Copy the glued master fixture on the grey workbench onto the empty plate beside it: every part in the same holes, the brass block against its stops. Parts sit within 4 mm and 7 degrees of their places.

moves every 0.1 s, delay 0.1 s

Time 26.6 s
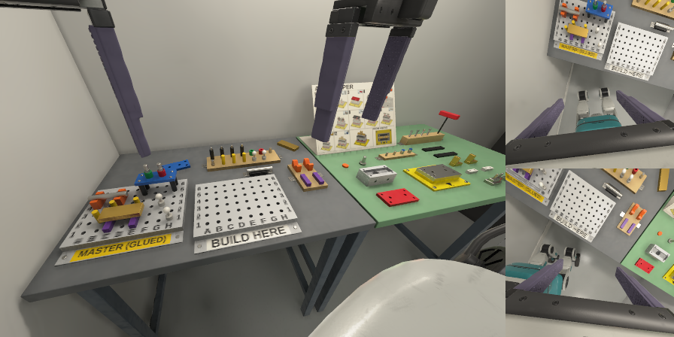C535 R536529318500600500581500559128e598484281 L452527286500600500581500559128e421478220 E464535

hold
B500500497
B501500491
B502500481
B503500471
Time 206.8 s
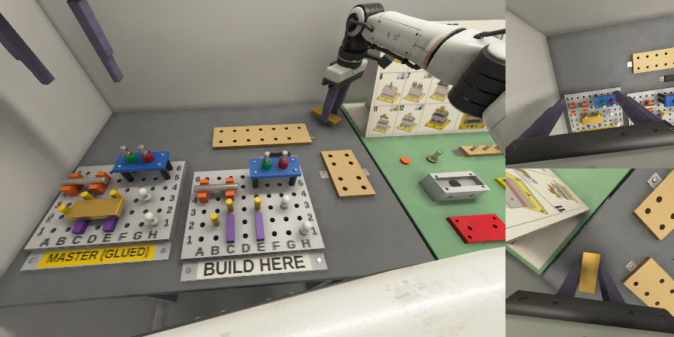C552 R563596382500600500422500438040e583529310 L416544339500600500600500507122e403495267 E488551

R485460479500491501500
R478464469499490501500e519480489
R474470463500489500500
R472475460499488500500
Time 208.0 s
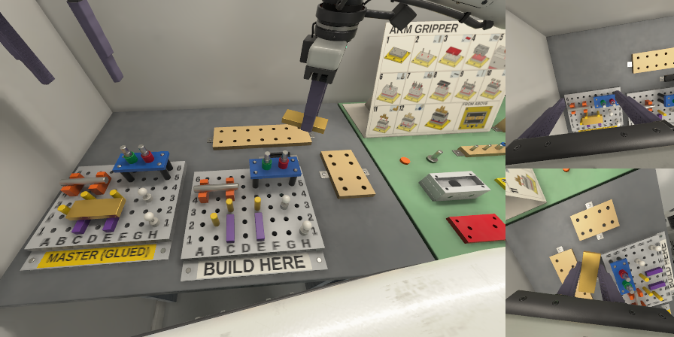C552 R530568335501600500460501408040e596514302 L416543340500600500600500507122e403495268 E488551

R468494456499489501500e486493505
R468494456500489500500e483490505
R468495456500489500500e479490506
R468498456499489501500e476491507
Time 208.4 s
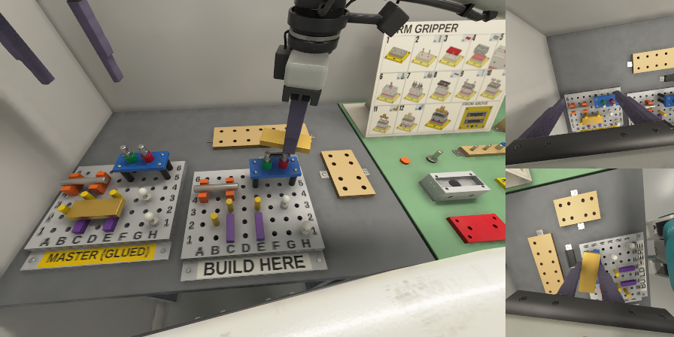C552 R516565316501600501476501403040e591510303 L416543340500600500600500507122e403495268 E488551

R468500456499488501500e473491507
R469502457499487501500e470492507
R472506461499488500500e470496507
R476510467499489501500e472497505
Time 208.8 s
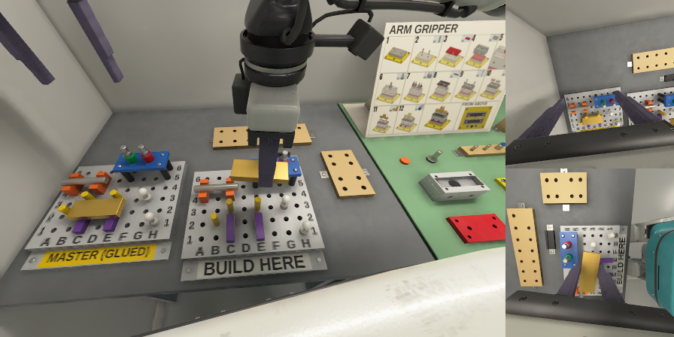C552 R503567297500600501494501400040e579506306 L416544340500600500600500507122e403495268 E488551

R484516477499491501500
R491521487500493501500
R496528495500496500500
R498532499
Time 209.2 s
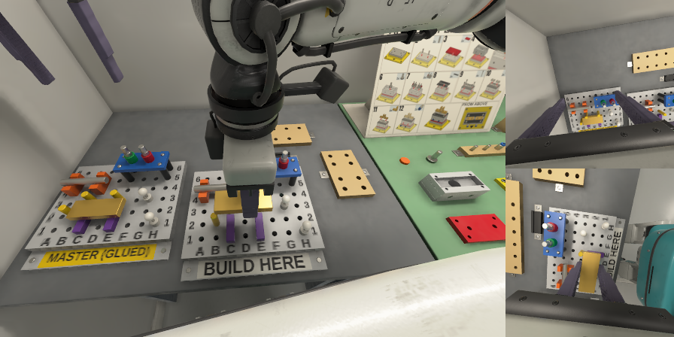C552 R497575288500600501507501400040e569507309 L416544340500600500600500507122e403495268 E488551

R499530500
R500523500
R501515500
R500509500
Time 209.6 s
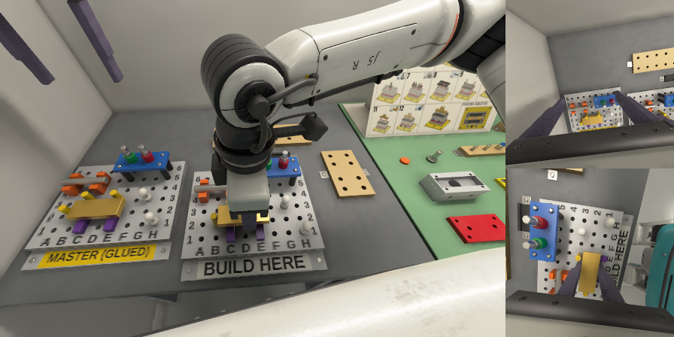C552 R497588288501600500507500400040e567513311 L416544340500600500600500507122e403495268 E488551

hold
R500500500
hold
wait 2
R501500500
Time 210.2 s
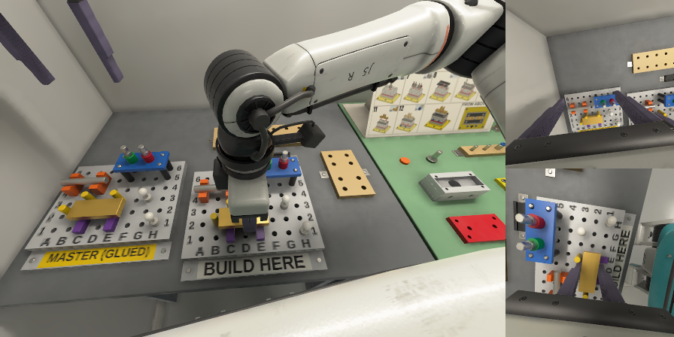C552 R497590289501600500507500400040e567515312 L416544340500600500600500507122e403495268 E488551

R501502500500500501500
R500502500
R498501501
R497500502
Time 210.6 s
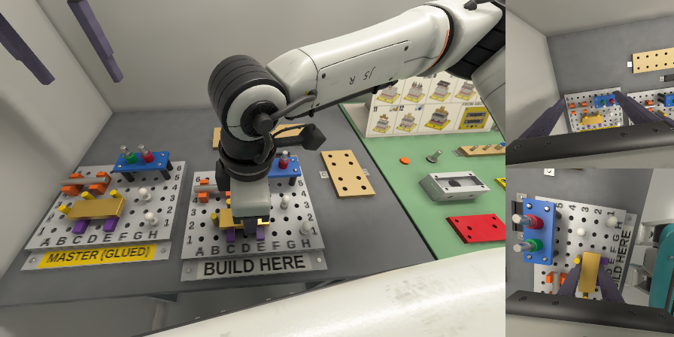C552 R497591289500600500507500400040e568516312 L416544340500600500600500507122e403495268 E488551

R498499502
hold
hold
R500501500500500500510
R500501500500500500507
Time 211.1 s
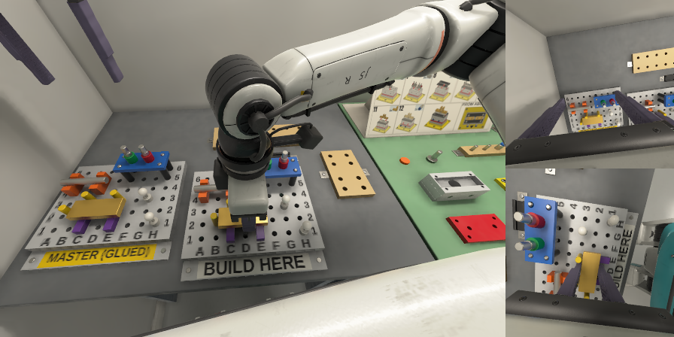C552 R496591289500600500507500400040e567516312 L416544340500600500600500507122e403495268 E488551

hold
hold
hold
R500500500
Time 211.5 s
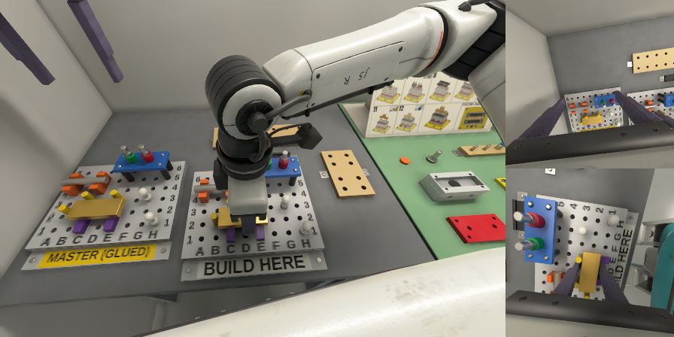C552 R496591289500600500507500400047e567516312 L416544340500600500600500507122e403495268 E488551

R500499500
R500494500
R500488500
R501478501
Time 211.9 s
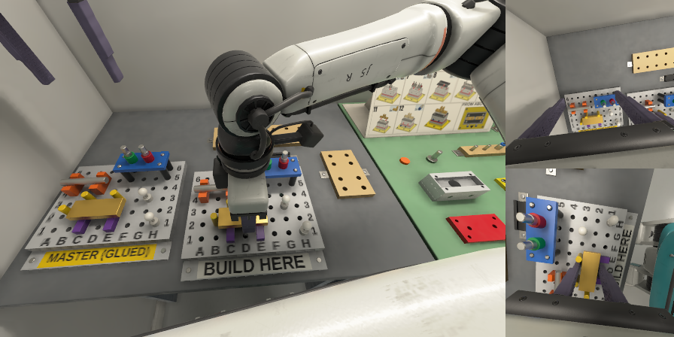C552 R496589289500600500507500400047e568516312 L416544340500600500600500507122e403495268 E488551

R505469502
R516464506
R528465511500500500540e533486488
R537470515500500500540e541492486
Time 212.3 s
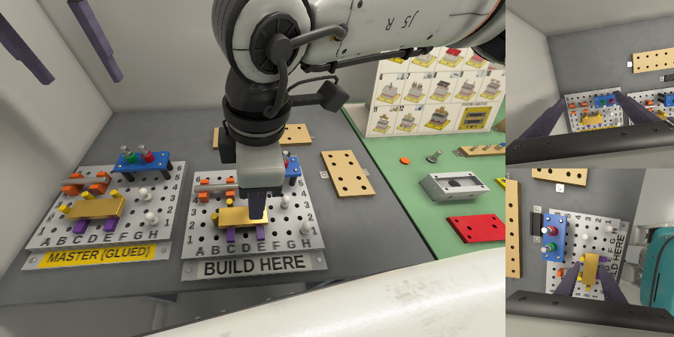C552 R501576291500600500507500400047e573510310 L416544340500600500600500507122e403495268 E488551

R541475517499500499540e543499485
R543480518499500499540e543503483
R545483519500500499540e542506481
R546485519500500499540e539508480
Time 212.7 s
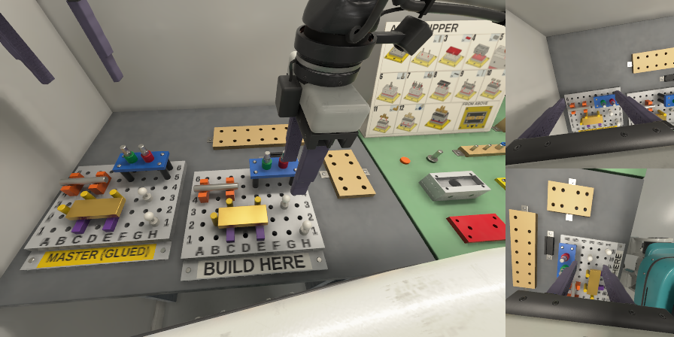C552 R519565299499600500507500400072e592509302 L416543340500600500600500507122e403495268 E488551

R544488519500500499527e534509480
R540491517e529509481
R535494515e523508483
R529497512
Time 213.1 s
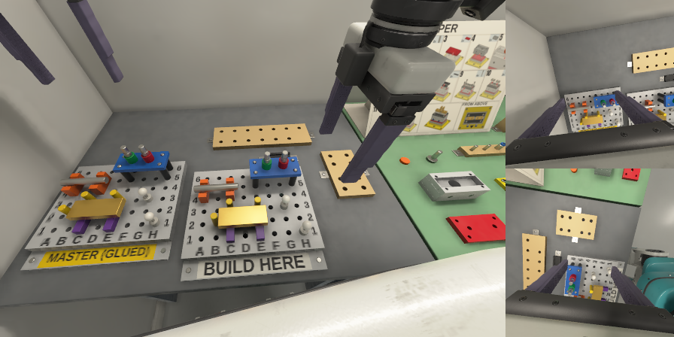C552 R538560306499600500507500400110e608513293 L416544340500600500600500507122e403495268 E488551

R522499510
R514501507
R508502503
R504502501
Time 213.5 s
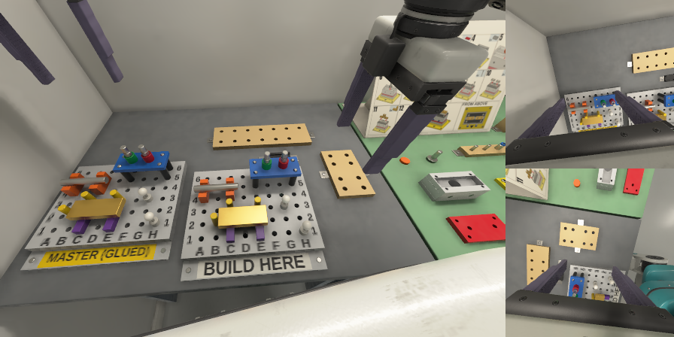C552 R546560310500600500507500400110e614516288 L416544340500600500600500507122e403495268 E488551

hold
hold
hold
hold
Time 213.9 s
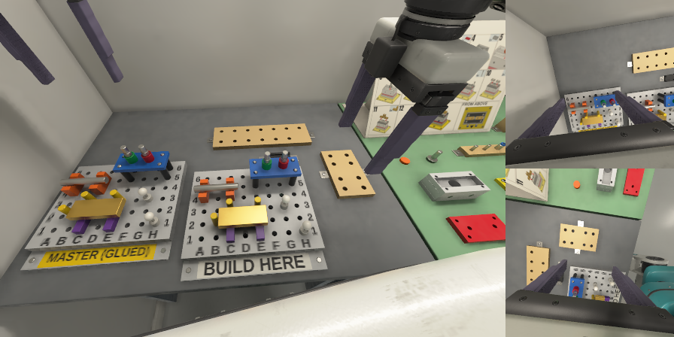C552 R547560310500600500507500400110e614517288 L416544340500600500600500507122e403495268 E488551

hold
hold
hold
hold
